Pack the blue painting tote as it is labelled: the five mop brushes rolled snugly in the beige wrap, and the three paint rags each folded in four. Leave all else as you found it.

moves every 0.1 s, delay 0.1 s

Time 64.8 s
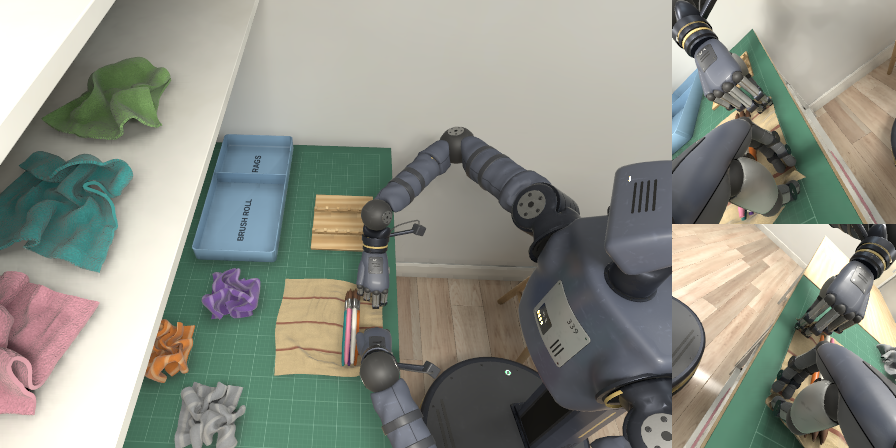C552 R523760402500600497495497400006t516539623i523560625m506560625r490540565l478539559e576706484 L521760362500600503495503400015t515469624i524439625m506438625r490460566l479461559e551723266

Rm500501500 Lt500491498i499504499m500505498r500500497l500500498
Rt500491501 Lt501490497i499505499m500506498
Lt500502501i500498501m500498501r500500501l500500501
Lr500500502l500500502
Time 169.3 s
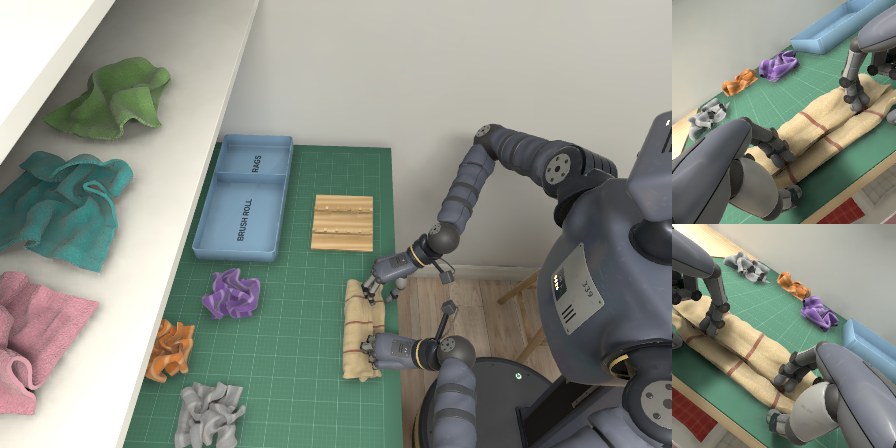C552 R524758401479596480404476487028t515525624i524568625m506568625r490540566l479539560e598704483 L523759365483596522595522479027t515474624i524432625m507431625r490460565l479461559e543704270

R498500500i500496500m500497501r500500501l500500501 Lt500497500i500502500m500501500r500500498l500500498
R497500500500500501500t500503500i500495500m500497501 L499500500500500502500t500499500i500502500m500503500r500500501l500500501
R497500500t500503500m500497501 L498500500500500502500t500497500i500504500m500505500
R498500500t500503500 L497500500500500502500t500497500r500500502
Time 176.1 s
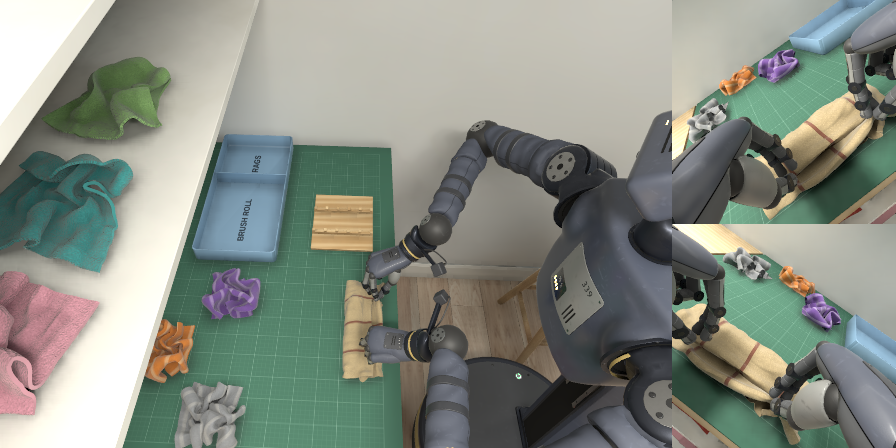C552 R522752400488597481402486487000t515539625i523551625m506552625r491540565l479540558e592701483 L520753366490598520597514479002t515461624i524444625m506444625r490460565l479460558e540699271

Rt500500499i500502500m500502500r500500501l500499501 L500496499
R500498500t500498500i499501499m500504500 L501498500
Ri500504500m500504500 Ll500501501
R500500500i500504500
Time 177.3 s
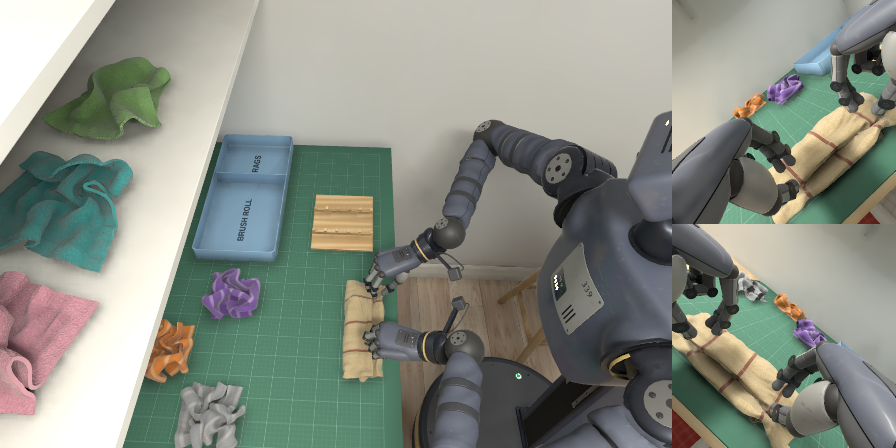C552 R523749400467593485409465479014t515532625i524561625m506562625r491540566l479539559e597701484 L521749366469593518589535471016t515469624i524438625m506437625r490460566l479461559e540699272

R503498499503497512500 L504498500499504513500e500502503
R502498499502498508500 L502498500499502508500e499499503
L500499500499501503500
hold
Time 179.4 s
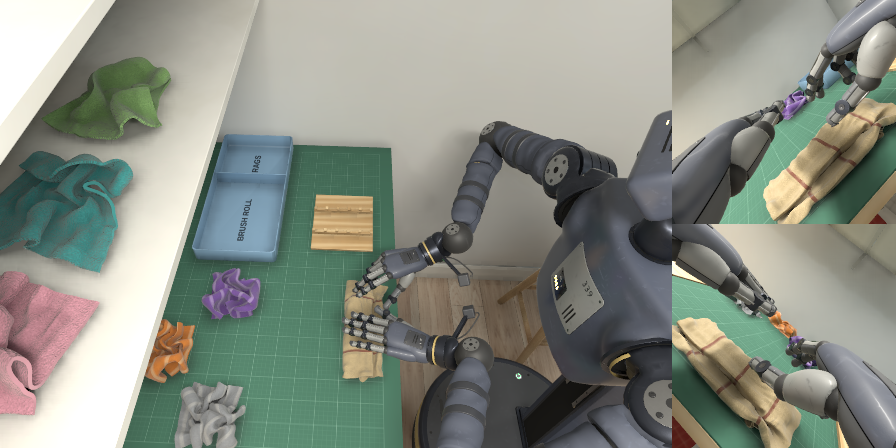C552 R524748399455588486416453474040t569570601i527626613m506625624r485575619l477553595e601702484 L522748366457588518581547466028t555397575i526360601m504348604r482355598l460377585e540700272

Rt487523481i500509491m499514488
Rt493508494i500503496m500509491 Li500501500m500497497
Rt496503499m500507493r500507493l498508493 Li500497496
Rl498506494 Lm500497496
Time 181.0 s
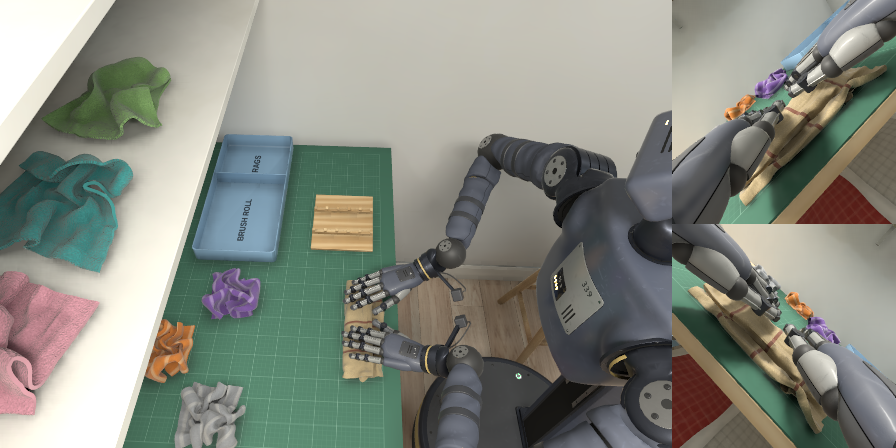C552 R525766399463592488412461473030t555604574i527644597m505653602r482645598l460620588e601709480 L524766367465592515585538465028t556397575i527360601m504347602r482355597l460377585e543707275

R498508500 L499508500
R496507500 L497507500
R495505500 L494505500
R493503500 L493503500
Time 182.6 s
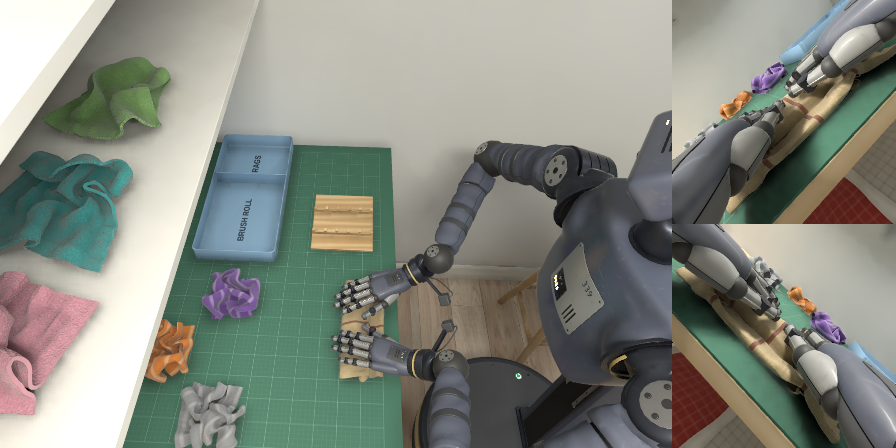C552 R519771399463592488412461473030t555604574i527644597m505653602r482645598l461620588e599713477 L518771367465592515585539465028t556397575i526359600m504347602r482355597l460377585e543707276

Li500501500
Li500501500
hold
R499501500 L499501500i500496494
R497502500 L498502500i501495493
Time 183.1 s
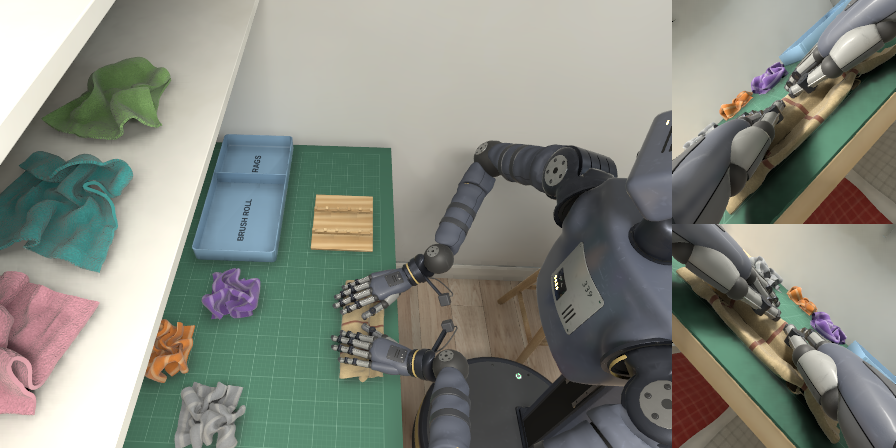C552 R519771399463592488412461473030t555604574i527644597m505653602r482645598l461620588e599713477 L517771367464592515585539465028t556397575i526361602m504347602r482355597l460377585e543707276

R497502500e495499500 L497503500i501494492
R497502500 L496502500i500499497
R495501501 L495501500i500500499
R494501500 L494501500i500500498
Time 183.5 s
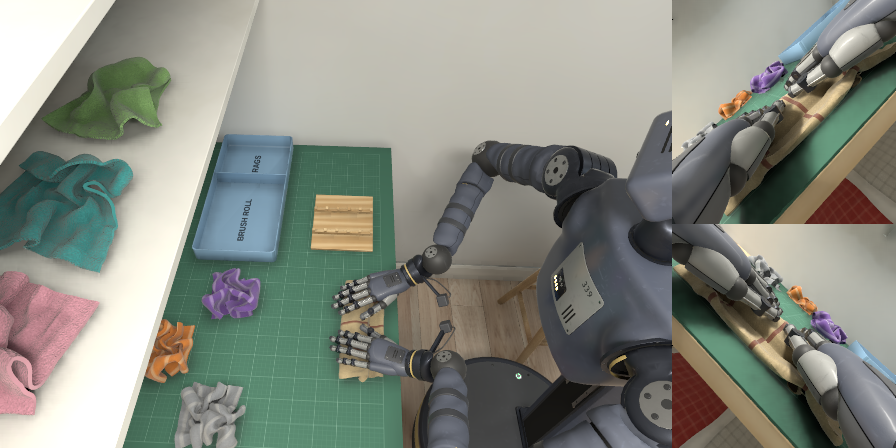C552 R518772399463592488412461473030t555604574i527644597m505653602r482645598l461620588e597712477 L516772367465592515585539464029t556397575i527358599m504347602r482355597l460377585e543707276

R492501500 L493501500i500496494
R491501500 L492501501i501495492
R491501501 L491501501i501495492
R492501501 L490501500t500499500i500500499e496495503
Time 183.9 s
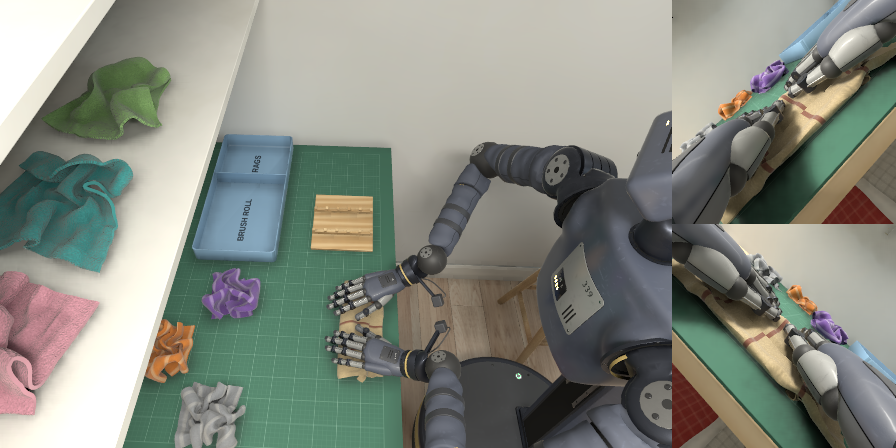C552 R515773399463592488412461473030t555604574i527644597m505653602r482645598l461621588e596713476 L513772367465592515585539464029t556397575i526358599m504347602r482355597l460377585e542707276

R492500500t500500501 L491500500e496495503
R491500500 L491500501
R491501500 L491501500t498499500i500500499
R493501500 L493501500t495498500i501496494
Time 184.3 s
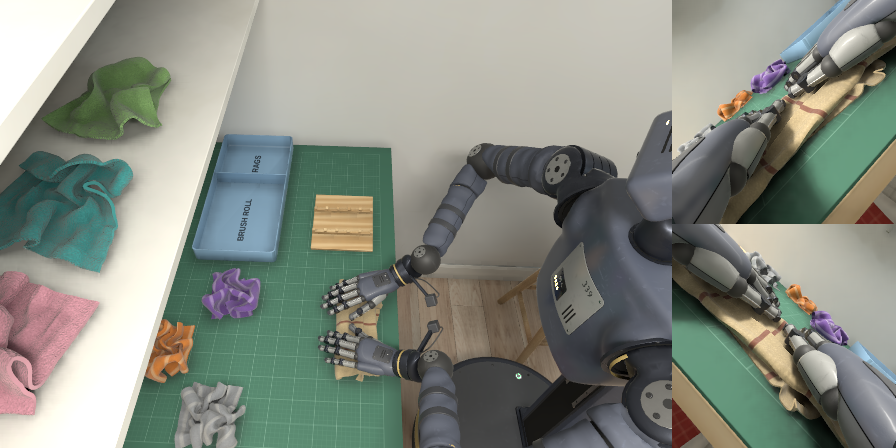C552 R511773399463592488412461473030t556604574i527644597m505653602r482645598l461621588e594713475 L509773367464592515585539464028t557396574i526360601m504347602r482355597l460377585e541705277

hold
Lt497499500i501495494
Li500497496
Lt501501500i500501500
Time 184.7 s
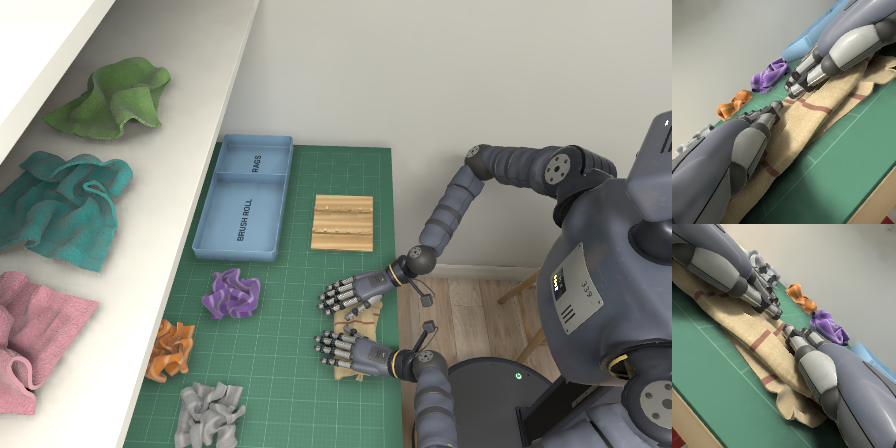C552 R509773399463592488412461473030t555604575i527644597m505653602r482645598l461621588e593714475 L507773367465592515585538464027t553395574i527359600m504347602r482355597l460377585e541705277

Lt502501500
Lt503501500i500501500
Li500495494
hold
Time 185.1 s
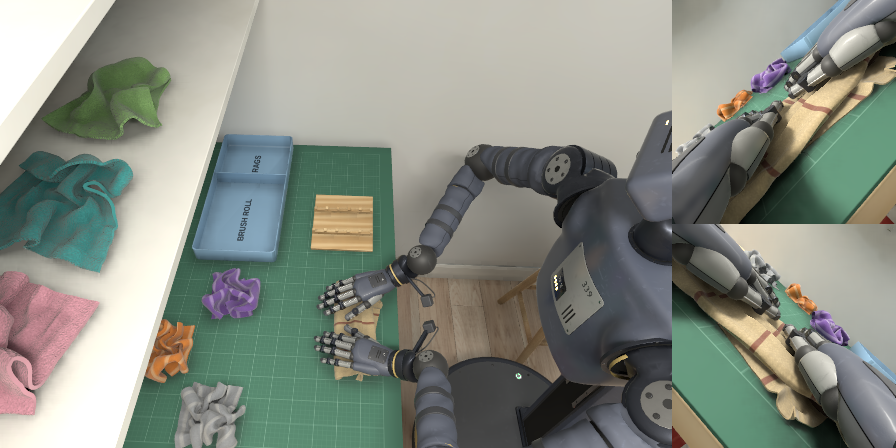C552 R509773399463592488412461473030t555604575i527644597m505653602r482645598l461621588e593714475 L508773367465592515585539464026t554396574i526362604m504347602r482355597l460377585e541705277

hold
R496500501 L496500500
R491501501 L492501500
R489501500 L489501500i500501500
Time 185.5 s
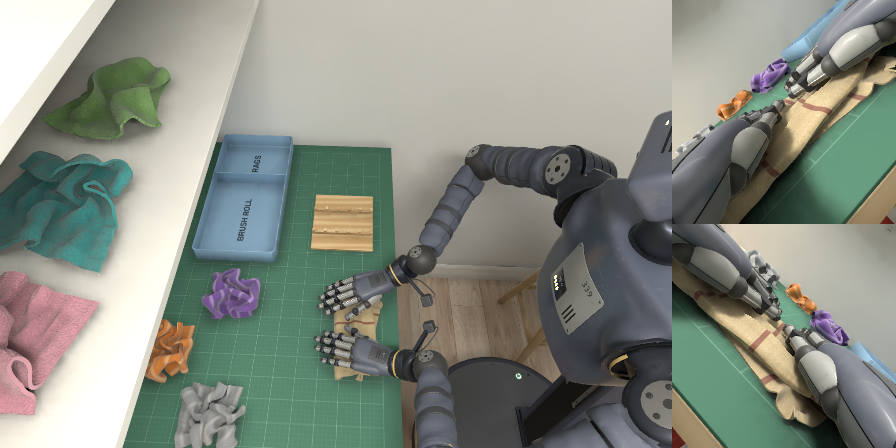C552 R509773400463592488412461473030t555604575i527644597m505653602r482645598l461621588e592713475 L507773367465592515585539465028t555396574i526359600m504347602r482355597l460377585e541705277

R490501499500500501500 L490501501
R491500500 L490500501500500501500i501497496
R491500500 L491500500i501495494
R490500501 L490500500
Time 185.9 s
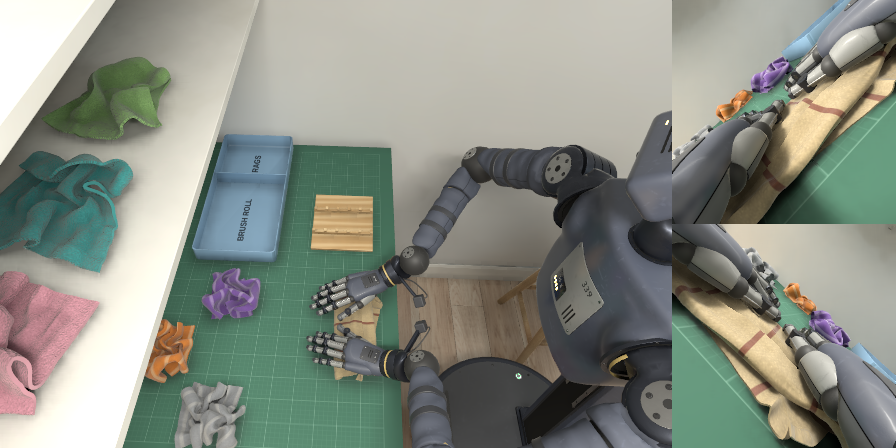C552 R504774400462592488412461473030t555604575i527644597m505653602r482645598l461621588e590714473 L503773368464592515585539464026t555396574i526362603m504347602r482355597l460377585e541705278

R490501500 L489501500e497496503
R490501500 L490501501e497496503
R490501500500500501500 L490501500500500501500e498498502
R490500500 L491500500i500501500e499499502
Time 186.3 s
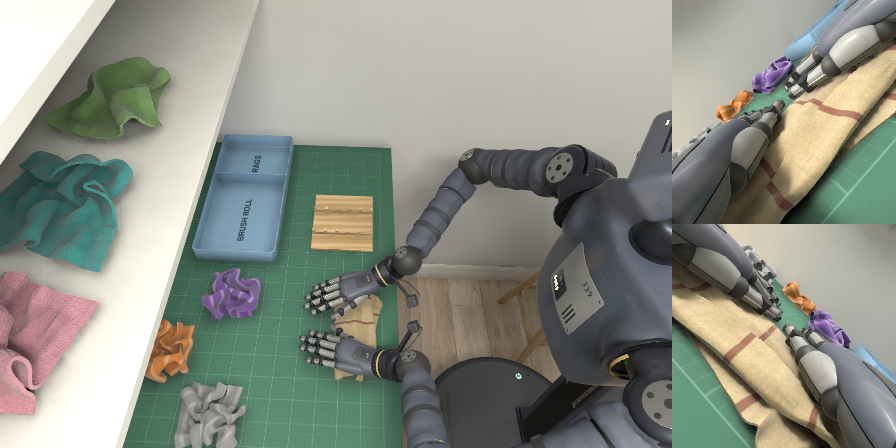C552 R500774400462592488412461473030t555604575i527644597m505653602r482645598l461621588e588714472 L498774368464592515585539464028t555396574i527359600m504347602r482355597l460377585e540703279

R491500501 L491500500i500497496e499499502
R491500501 L490501500501500501500e499499502
R491501500499500501500 L491501501
R494500500 L494500501
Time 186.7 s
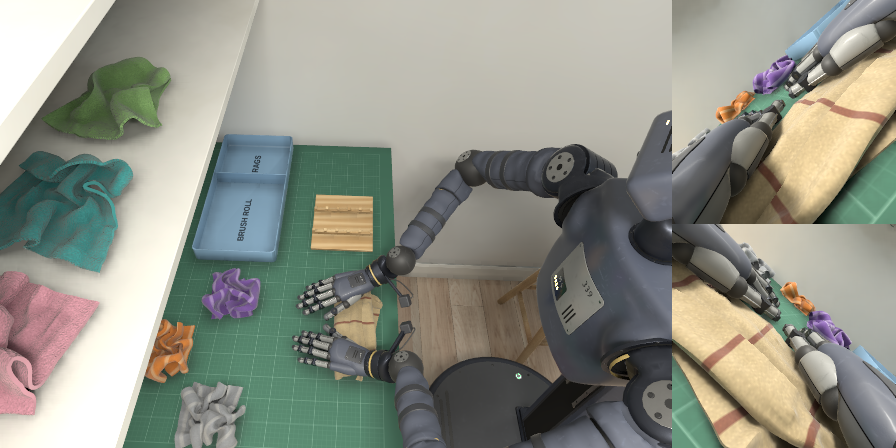C552 R496774400462592488413460473030t555604575i527644597m505653602r482645598l461621588e585715471 L494774368463591516584540464027t555396574i526360601m504347602r482355597l460377585e539703280

R498500500500500500500 Li500501500
Li500497496
hold
R501499500 L501499499
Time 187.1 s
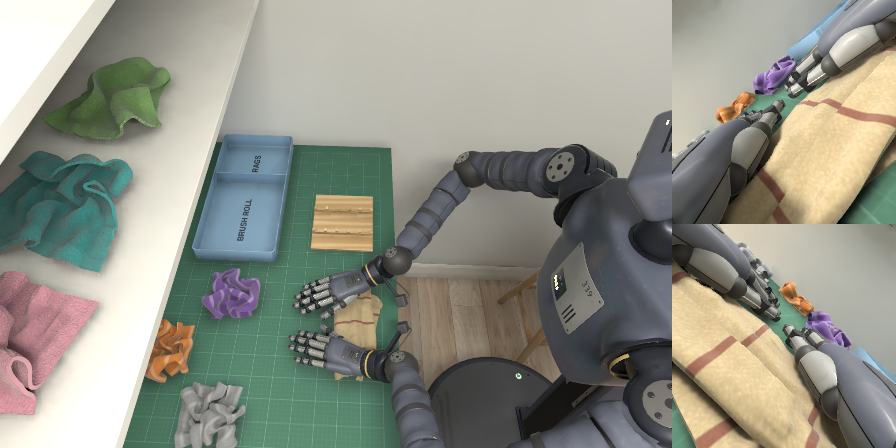C552 R494774400461591488413459473030t555604575i527644597m505653602r482645598l461621588e585715470 L492774368462591516584541465027t555396574i526361603m504347602r482355597l460377585e539703280

R502492500 L502492499
R503483500 L502483500i501497496
R505479499 L505479500i500501500
R509481499e500488510 L509480499i501497496
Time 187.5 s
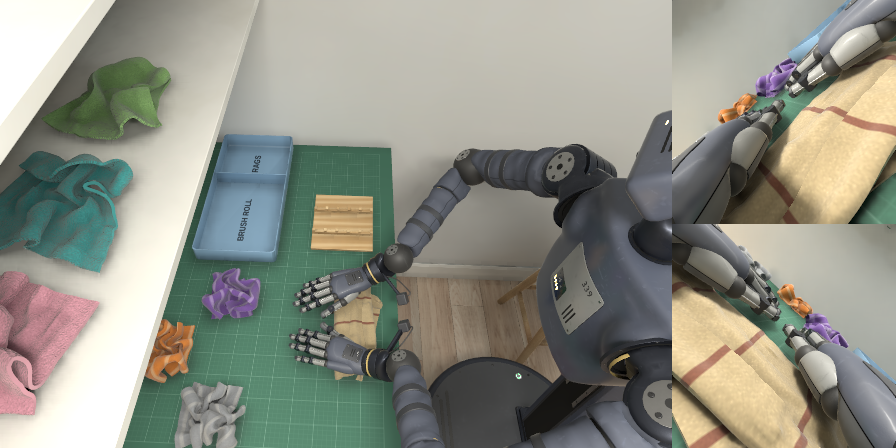C552 R494771400461591488413459473030t555604575i527644597m505653602r482645598l461621588e585713472 L493771368462591516584541465028t555396574i526359600m504347602r482355597l460377585e538701279

R520484499 L520484499e498493494
R532486499500500499500 L531487499500500499500e500496494
R539490498 L539490498499500499500e503502495
R541492498 L542492498i500501500e505506496
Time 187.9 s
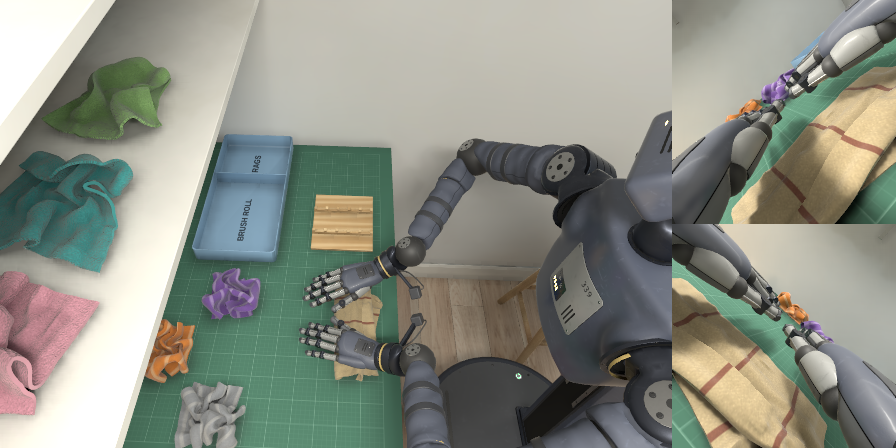C552 R503763400462592488413460473030t555604575i527644597m505653602r482645598l461621588e588709477 L501763368463591516584541465028t555396574i527359600m504347602r482355597l460377585e538699276

R541494498500500499500 L542494498499500499500i500497497e505508498
R541494499 L541494498i500501500e505509500
R541494499501500499500 L541494498i500496495e505511502
R538494498 L538494499500500499500e505511504
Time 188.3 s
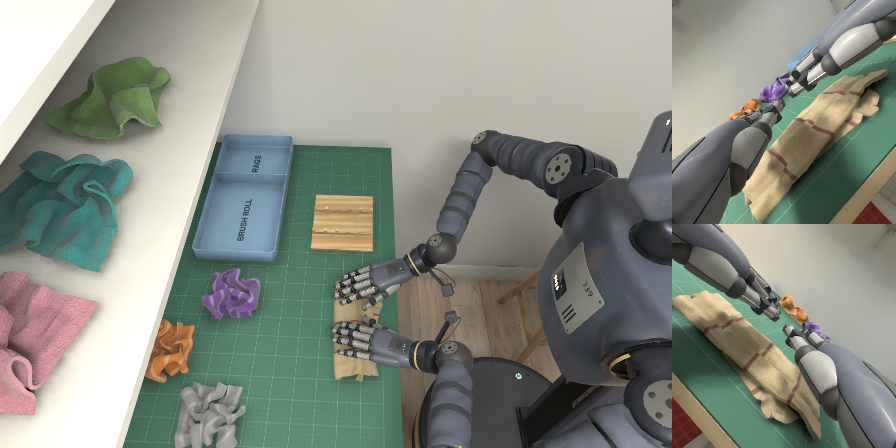C552 R521760399462592488412460473030t555604575i527644597m505653602r482645598l461621588e597706481 L519760366464592515585539464028t555396574i526360601m504347602r482355597l460377585e540702274

R524497498500500499500 L524497500e503507503
L508499500
hold
R499500500
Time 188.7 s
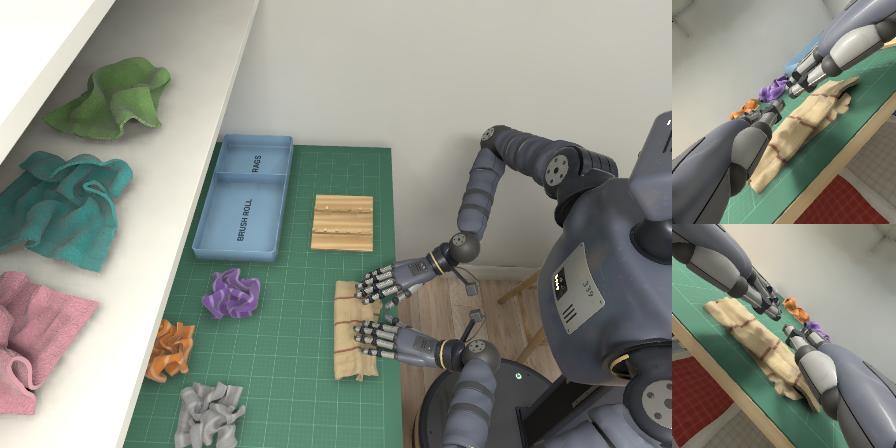C552 R532758398463592489412461473030t555604575i527644597m505653602r482645598l461621588e602705483 L530758366464592515585539465027t555396574i526360601m504347602r482355597l460377585e542705276

R501501500501500499500 L501501500499500499500
R505509500503500493500 L505508499497500493500
R508516501504500487500 L508516499495500488500
R506515501503500490500 L506516499496500490500
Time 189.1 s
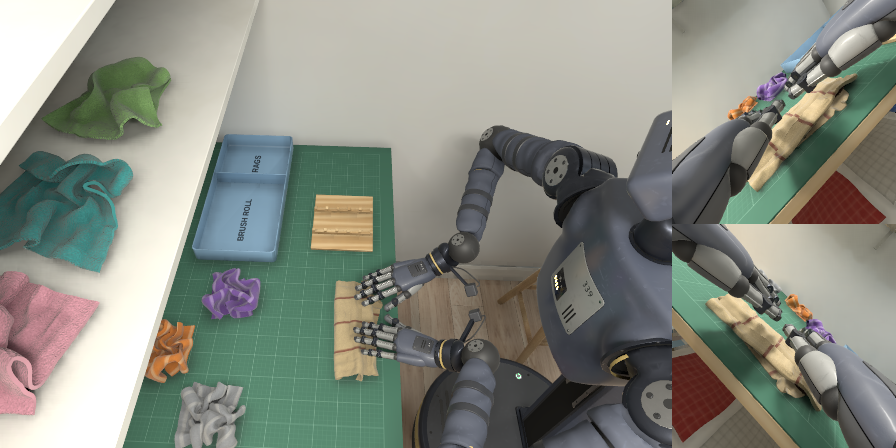C552 R533760398467594490410466472030t555604575i527644597m505653602r482645598l461621588e601705483 L531760366468594513587534464027t555396574i526360601m504347602r482355597l460377585e542705276

R502510500501500495500 L502511499498500495500
R499507500 L499506500
R497505500 L497505500
R495504500 L494503500e498497501
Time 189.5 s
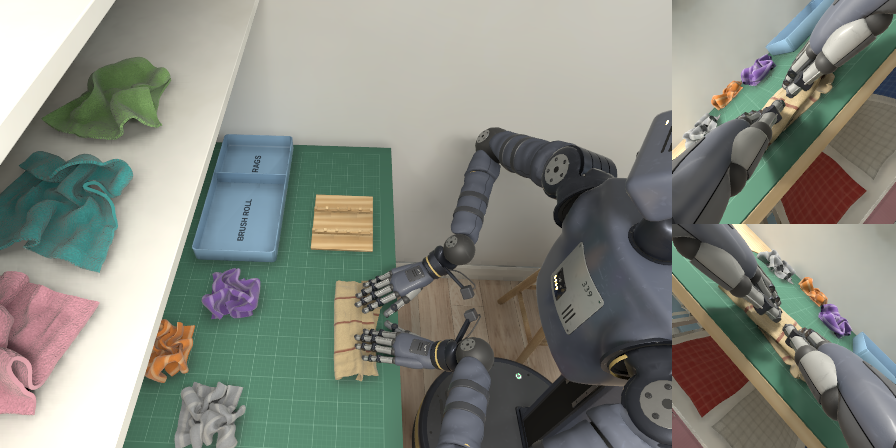C552 R534765399477597493407475472030t555604575i527644597m505653602r482645598l461621588e599706482 L533765365478597509590524463027t555396574i526360601m504347602r482355597l460377585e542706276

R493502500 L493502500e497496500
R492501500 L492501501e498497500
R492500500 L493501500e499498499
R493501501 L493501500e499497499
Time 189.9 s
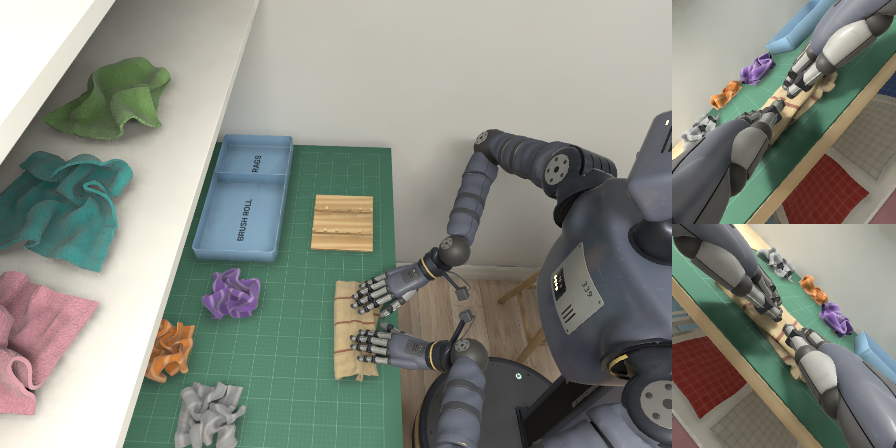C552 R531767399477597493407475472030t555604575i527644597m505653602r482645598l461621588e598707481 L530767366478597509589524462027t555396574i526360601m504347602r482355597l460377585e541705276

R493502501 L493502500
R493503500 L493502500
R493503500 L493503500
R493503500 L493503500
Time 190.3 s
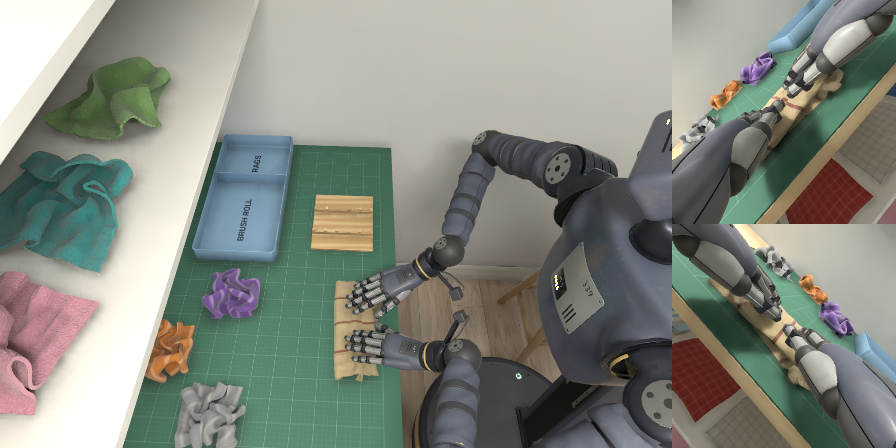C552 R528768399477597493407475472030t555604575i527644597m505653602r482645598l461621588e597707481 L527767366478597509589524463027t555396574i526360601m504347602r482355597l460377585e541704276

R493503500 L493503500
R493503500 L493503500
R493502500 L493503500
R493502501 L493503500i501497496
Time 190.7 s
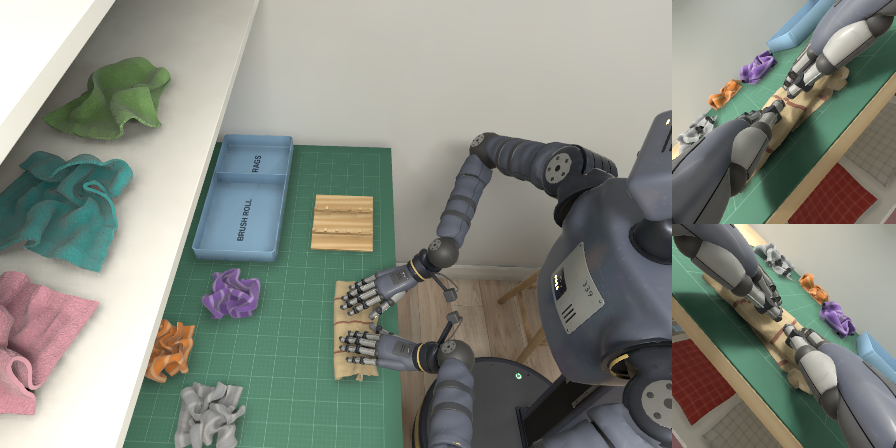C552 R525769399477597493407475472030t555604575i527644597m505653602r482645598l461621588e595708480 L524769366478597509589524463028t555396574i526359601m504347602r482355597l460377585e541704276

R493503501 L493503500i501500499
R493503500 L493503500i501500499
R493503500 L493504501i501500498
R493503500 L492504501i501499497e497497502
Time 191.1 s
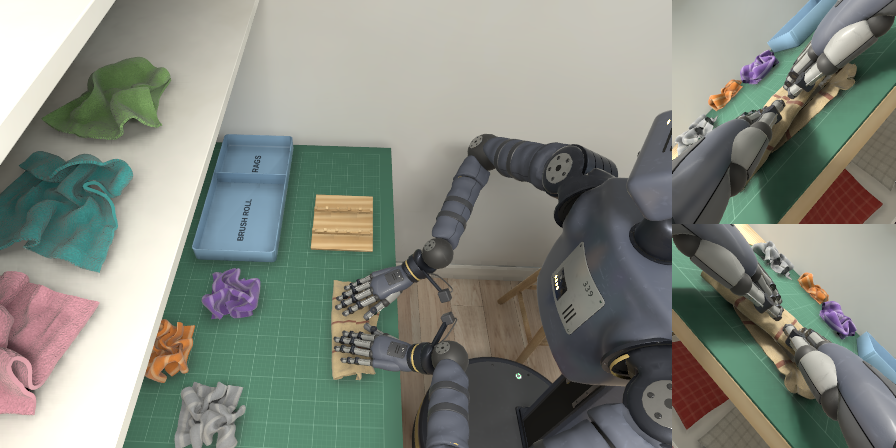C552 R522770399476597493407475472030t555604575i527644597m505655600r482645598l461621588e594708479 L521769366477597509589525463028t555396574i526358599m504346602r482355597l460377585e541704276

R492503501m500497503 L492503500i501499496m501501501e496496502
R491502501 L492503500i501499496e497496501
R491502501m500496504 L491503500i501497492m501502502
R491503501m500496505 L491502501
